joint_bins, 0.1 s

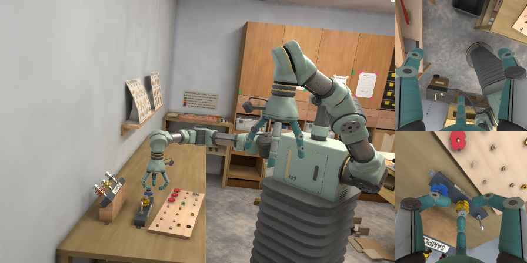R joints 61 79 -59 89 -133 113 94, 417 -561 115, 0 0 -100, 54 84 0, 43, tips 0 -30 132, 26 15 133, -25 15 132. L joints 132 0 -127 26 -104 151 -130, 562 114 504, 0 0 -100, 0 -100 0, 142, tips 0 82 147, 71 -41 147, -71 -41 147. Torso joints 411. Base. Camera 1254 514 711, -69 -69 -22, -72 69 10

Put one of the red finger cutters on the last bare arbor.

123 138 127 138 137 118 120 77 128 128 128 128 128 128 128 128 128 128 128 128 128 128 128 128 255 128 128 128 128 128 128 128 128 128 128 128 128 128
